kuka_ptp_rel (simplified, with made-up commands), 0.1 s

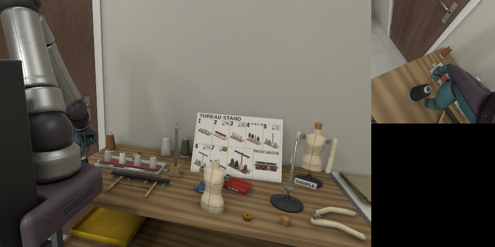R joints -59 26 -37 134 138 17 -128, 408 173 128, 0 0 -100, 92 39 0, 56, tips 15 11 124, 23 82 125, 6 82 125, -10 40 66, -21 39 60. Torso joints 711. Base. Camera -409 -461 507, 94 23 -24, 24 -97 5

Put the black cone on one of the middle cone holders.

PTP_REL {A1 -0.37, A2 3.01, A3 -0.30, A4 -0.10, A5 1.86, A6 2.54, A7 -0.41}
GRIP(48.7)
SET_thumb({thumb_x 0.0, thumb_y 1.3, thumb_z 0.0})
SET_index({index_x 0.0, index_y -1.9, index_z 0.0})
SET_middle({middle_x 0.0, middle_y -1.9, middle_z 0.0})
